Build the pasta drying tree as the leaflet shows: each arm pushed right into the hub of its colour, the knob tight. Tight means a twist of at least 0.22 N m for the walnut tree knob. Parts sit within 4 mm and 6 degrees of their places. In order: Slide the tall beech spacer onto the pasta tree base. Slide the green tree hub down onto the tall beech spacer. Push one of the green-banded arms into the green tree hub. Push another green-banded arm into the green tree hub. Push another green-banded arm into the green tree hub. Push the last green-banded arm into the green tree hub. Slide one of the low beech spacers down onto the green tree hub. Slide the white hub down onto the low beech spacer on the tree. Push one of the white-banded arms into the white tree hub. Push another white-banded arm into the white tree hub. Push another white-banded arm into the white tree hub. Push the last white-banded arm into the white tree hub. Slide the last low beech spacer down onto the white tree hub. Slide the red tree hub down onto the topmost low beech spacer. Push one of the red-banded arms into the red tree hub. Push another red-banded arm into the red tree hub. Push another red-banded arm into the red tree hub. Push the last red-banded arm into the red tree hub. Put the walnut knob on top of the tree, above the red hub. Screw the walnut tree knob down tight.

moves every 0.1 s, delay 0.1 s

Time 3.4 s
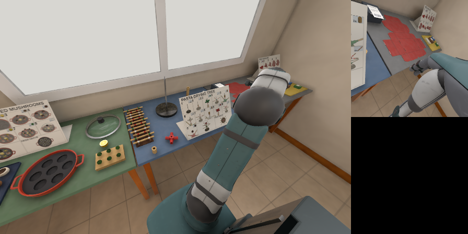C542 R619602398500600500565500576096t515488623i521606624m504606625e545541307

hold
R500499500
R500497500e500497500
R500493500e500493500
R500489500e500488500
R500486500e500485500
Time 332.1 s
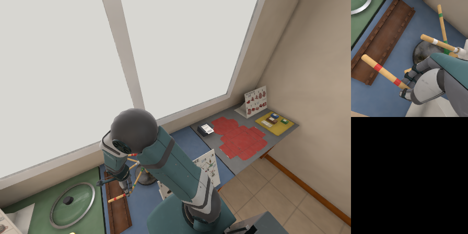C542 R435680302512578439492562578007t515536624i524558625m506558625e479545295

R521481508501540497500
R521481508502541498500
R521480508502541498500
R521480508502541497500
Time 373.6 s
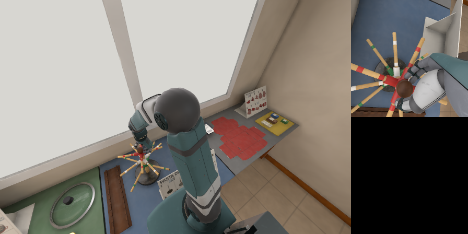C542 R443656353441580491579560512044t515517624i524577625m507576625e498539302

R497500506500448500500
R496500505500447500500
R495500504500447500500
R495500503500446501500
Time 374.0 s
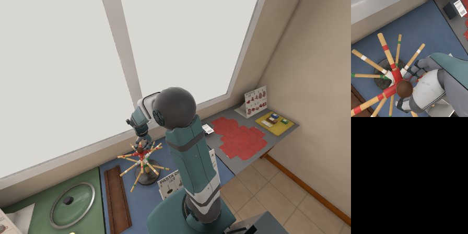C542 R443656354463580453550560562044t515517624i524577625m507576625e495541306

R494500502501445501500
R493500501500443501500
R493500499500443500500
R493500498500442500500
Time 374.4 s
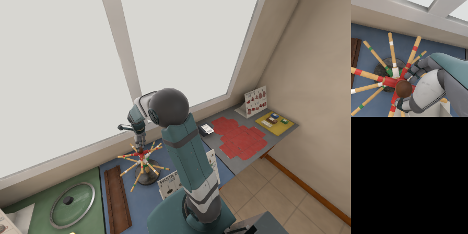C542 R442656354507580440491560579044t515517624i524577625m507576625e491544310

R494500496500441500500
R495499495500441500500
R496500494500440500500
R497500493500440500500
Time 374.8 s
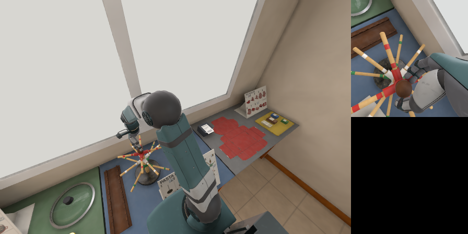C542 R441656353549580465435560546044t515517624i524577625m507576625e487546310

R499500493500441500500
R500500493500441500500
R502500493500441500500
R503500493500442500500
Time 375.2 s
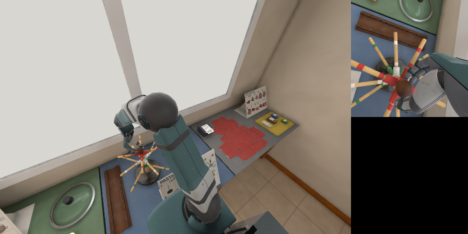C542 R441656352559580508421560489044t515517624i524577625m507576625e486545307

R504499494500443500500
R506500495500443500500
R506500497500444500500
R507500498500445499500
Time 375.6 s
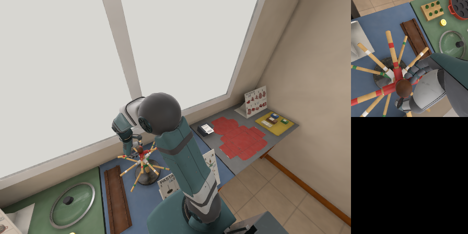C542 R441656351529580553461560431044t515517624i524577625m507576625e489542302

R507500499500446499500
R507501500500447500500
R506501502500449500500
R505501502500458500500
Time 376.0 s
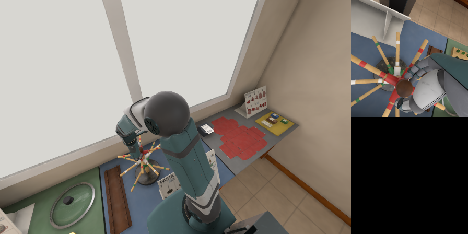C542 R442656351490580560513561422044t515517624i524577625m507576625e493540300

R503501502500469500500t500505500i500496500m500496500
R501500501500483500500
R500500500500493500500t500505500i500496500m500496500
R500500500t500504500i500496500m500501500
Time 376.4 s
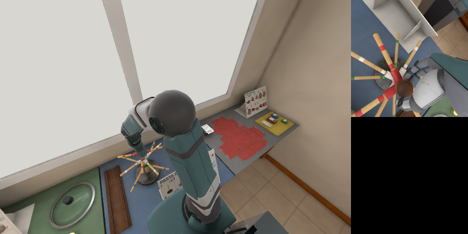C542 R443657351464580549547561436038t515520624i524574625m507574625e495539299

Rt500503500i500501500
Rt500503500
R500500500500502500500t500504500
R499500500500510500500t500501500
